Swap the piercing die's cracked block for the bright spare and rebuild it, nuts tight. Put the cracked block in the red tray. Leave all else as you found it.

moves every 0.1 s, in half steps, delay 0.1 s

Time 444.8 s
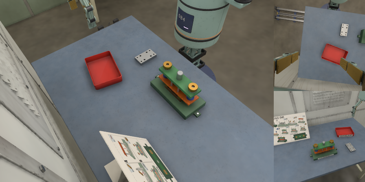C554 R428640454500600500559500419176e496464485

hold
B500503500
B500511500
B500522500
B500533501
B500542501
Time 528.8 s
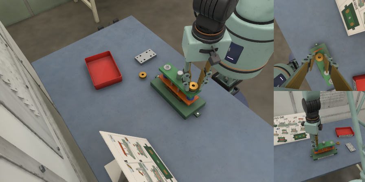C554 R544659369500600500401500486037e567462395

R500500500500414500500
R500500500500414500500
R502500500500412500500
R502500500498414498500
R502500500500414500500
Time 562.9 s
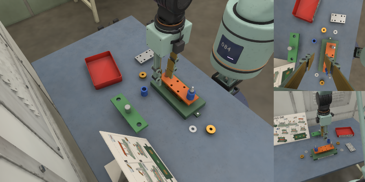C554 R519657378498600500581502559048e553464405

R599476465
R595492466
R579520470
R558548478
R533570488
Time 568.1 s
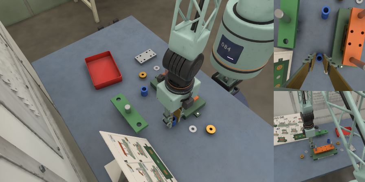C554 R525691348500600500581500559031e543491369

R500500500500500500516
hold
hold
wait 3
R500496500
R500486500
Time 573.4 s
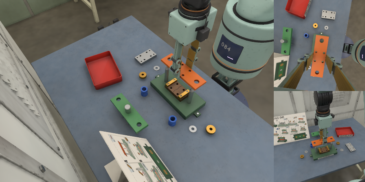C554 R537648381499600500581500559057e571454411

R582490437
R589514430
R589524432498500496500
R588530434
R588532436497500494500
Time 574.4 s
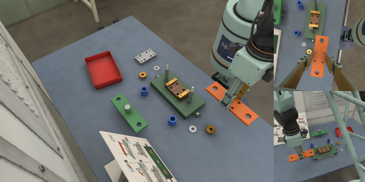C554 R578662350498600501581501559057e590462379

R537592472
R519598488
R506592497
R498574502
R498554502
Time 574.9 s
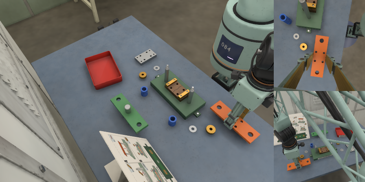C554 R584688345500600500581500559057e586486349

R498532502
R500516502
R500502500
hold
hold
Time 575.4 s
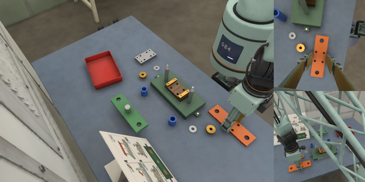C554 R584693345500600500581500559057e584490345

hold
R500504502500500500516
hold
hold
hold
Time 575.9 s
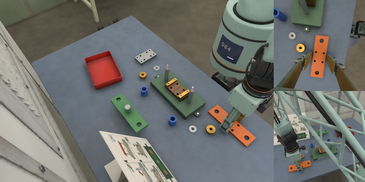C554 R584693345500600500581500559074e584491345

R500498500
R500488500
R500470500
R502442500
R500416500
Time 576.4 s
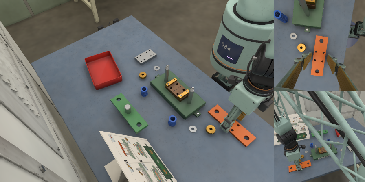C554 R584687345500600500581500559074e586485350

R500398500
R498392500
R489394507
R476404521
R452428539
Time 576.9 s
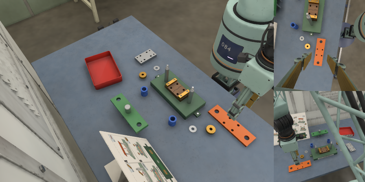C554 R583663346500600499581501559074e593466371

R432452557
R415478569
R411496574
R411508574
R411512574
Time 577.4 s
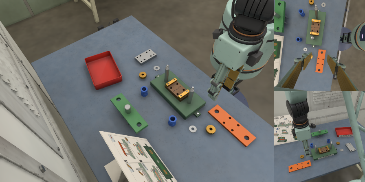C554 R564655361501600499580500559074e584457391

R411512576
R411512576
R411516576
R411524576
R415538571
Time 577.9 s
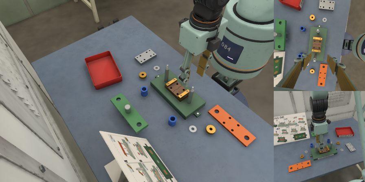C554 R542658380502600498582500558074e566459402

R424552564
R445570548
R465582530
R483576514
R494556505
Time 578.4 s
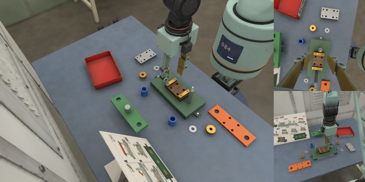C554 R527674392501600500581499559074e542471403

R500534502
R500520500
hold
hold
R498500500
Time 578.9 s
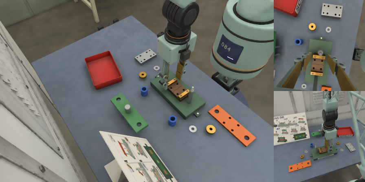C554 R527681393500600500581500559074e534479398

R498500500500500500472
hold
R500500500
hold
hold
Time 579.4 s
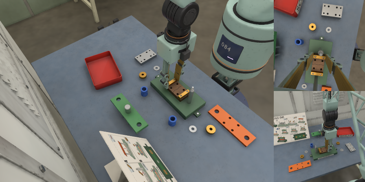C554 R527681393500600500581500559057e534479398

hold
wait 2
R500490500
R500476500
R500452498
R493436495
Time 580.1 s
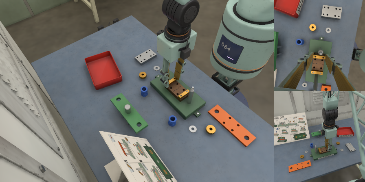C554 R527676393500600500581500559057e539474401

R478430482
R459440470
R437468454
R424496444
R419526438
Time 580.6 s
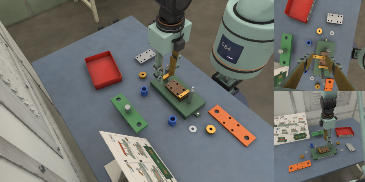C554 R515664384501600501580499559057e546468405

R426544443
R439566456
R456584468
R476590482
R491582493
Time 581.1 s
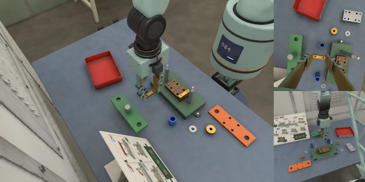C554 R501681374502600501581498559057e530484394

R500566500
R502550502
R502530500
R502516500
R500506500
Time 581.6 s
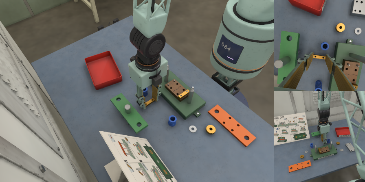C554 R501693374500600500581500559057e523493389

R500502500
R500502500500502500500
hold
hold
R500502500500500500516
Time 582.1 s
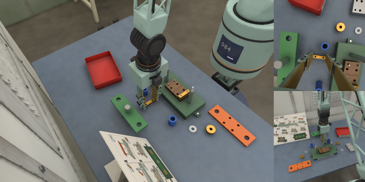C554 R501693374500600500581500559057e523493389

hold
hold
R500502500
hold
hold
R500498500
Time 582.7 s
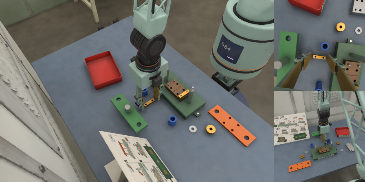C554 R501693374500600500581500559073e523494389

R500486500
R502470500
R510444501
R526426501
R553420502
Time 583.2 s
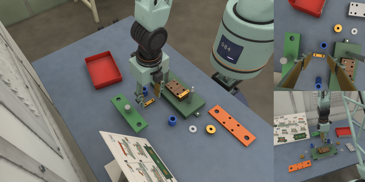C554 R502685374500600500581500559073e527488391

R577428504
R595444506
R603458507502498498500
R607476507
R601492507
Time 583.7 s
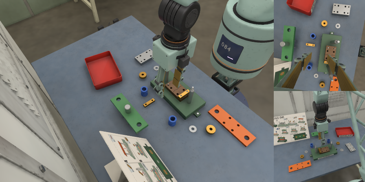C554 R527669375498600500581502559073e550470394

R579520508
R553544504
R526556503
R510550503
R502536504
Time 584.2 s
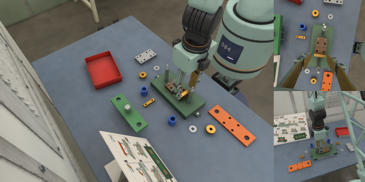C554 R539678376500600500581500559073e549476385

R500524502
R502510502500500500500
hold
hold
R500500500500500500473
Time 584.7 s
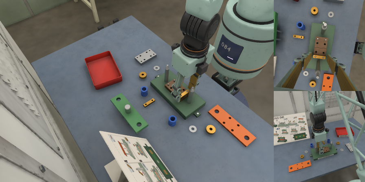C554 R539681376500600500581500559073e546479383

hold
hold
hold
hold
hold
hold
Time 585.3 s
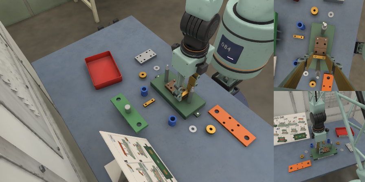C554 R539681376500600500581500559057e546479383

hold
R500490500
R500476500
R498452498
R493434493
R478430482
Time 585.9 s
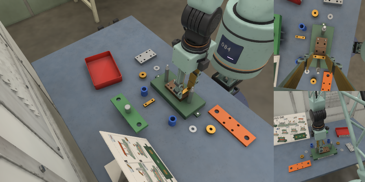C554 R539674376500600500581500559057e550474387

R459442470
R435470455
R422496444
R417524440
R424544446
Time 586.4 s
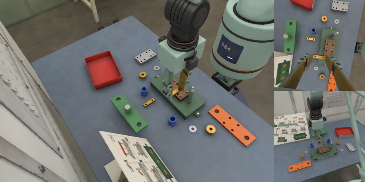C554 R523666364502600501581498559057e552471391

R439566458
R456584468
R476590482
R491584495
R500566502
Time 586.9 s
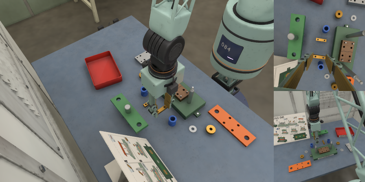C554 R513686357501600501581498559057e537488379

R502548502
R500528500
R500516500
R500508500
hold
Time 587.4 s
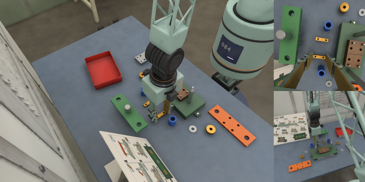C554 R513693357500600500581500559057e533493376

R500502500
hold
R500502500500500500516
hold
hold
hold
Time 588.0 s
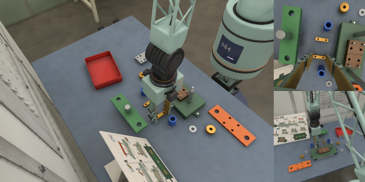C554 R513693357500600500581500559068e533494375

hold
hold
R500498500
R500490500
R500476502
R502452504
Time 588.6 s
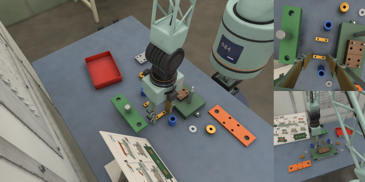C554 R513692357500600500581500559073e533493376

R509430511
R521418526
R533420543
R542432558
R552446569
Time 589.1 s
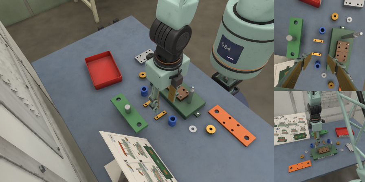C554 R517675362499600499581501559073e544478386

R556466577
R556484577
R549512565
R537538550
R523564530
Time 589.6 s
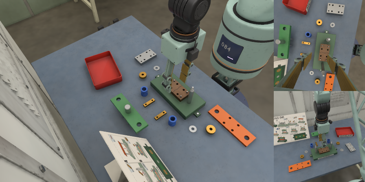C554 R530668380499600499581502559073e551468397

R509572513
R504562504
R500544502
R500526502
R500518500
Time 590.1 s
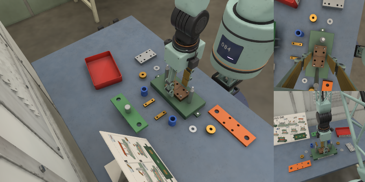C554 R533684384500600500581500559073e537482388

hold
hold
hold
R500500500500500502471
hold
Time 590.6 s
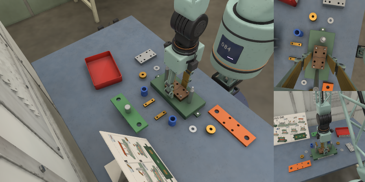C554 R533685384500600500581500559073e537483387

hold
hold
hold
hold
hold
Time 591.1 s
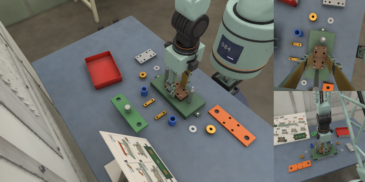C554 R533685384499600500581500559057e537483387

hold
R500488500
R500472500
R500448500
R498430498
R489412493
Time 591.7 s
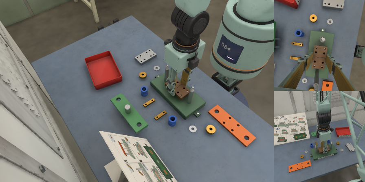C554 R533679384500600500581500559057e543475393

R476408482
R450424467
R428450451
R410476451
R402490464498504500500
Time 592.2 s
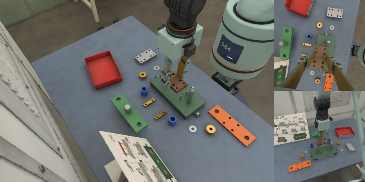C554 R524662378500600501581499559057e553466401

R397498499496506502500
R399502531496508504500
R403500554497508506500
R408498566499508506500
R411498572500510504500
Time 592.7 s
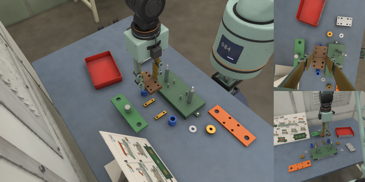C554 R499662379502600500583499555057e540471406

R413498574502510504500
R413498574502510504500
R413498572502508504500
R413500574502508504500
R411500572502510504500
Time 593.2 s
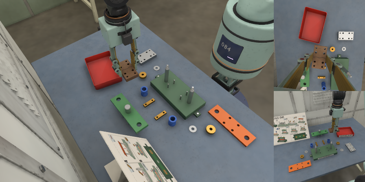C554 R476662397502600499588499548057e528474420

R413504572502510504500
R413510572502508504500
R419526567502508504500
R426538560502508504500
R446552544503506506500
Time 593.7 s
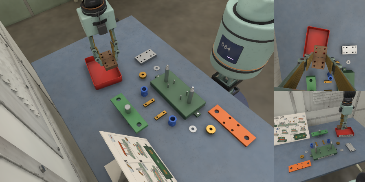C554 R454665415502600499591499541057e515482432

R467554528502504504500
R485544514
R494528505
R502510500
hold
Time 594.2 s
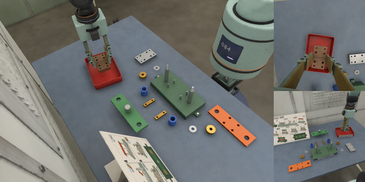C554 R445678422501600500592499538057e504492435

R502494500
hold
R500496500
R494504503
R490514505
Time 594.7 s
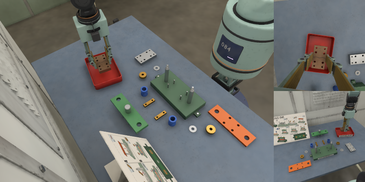C554 R446679422500600500592500539057e504492434

R490534505
R496548502
R500548500
R500536500
R500518500
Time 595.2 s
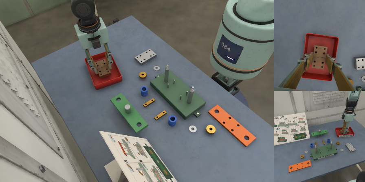C554 R444690423501600500592499539057e497501434

R500510500500500502500
R500500500
hold
hold
hold
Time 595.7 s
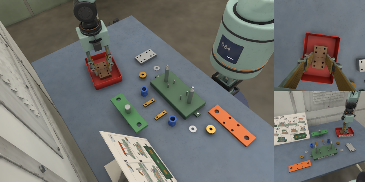C554 R444692423500600500592500538057e497502433

hold
hold
R500496500
hold
R500500500500500500517
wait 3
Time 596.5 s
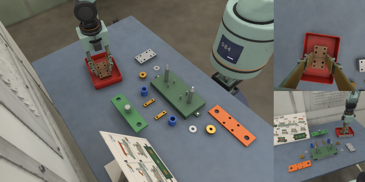C554 R444692423500600500592500539063e497502433

hold
hold
R500498500
R500488500
R502470500
R502444500
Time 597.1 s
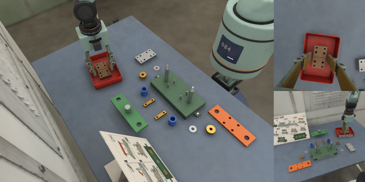C554 R444690423500600500592500539074e498500434

R506424501500504500500
R519416508500514498500
R540422518500528498500
R565442527500546498500
R586462535500560498500
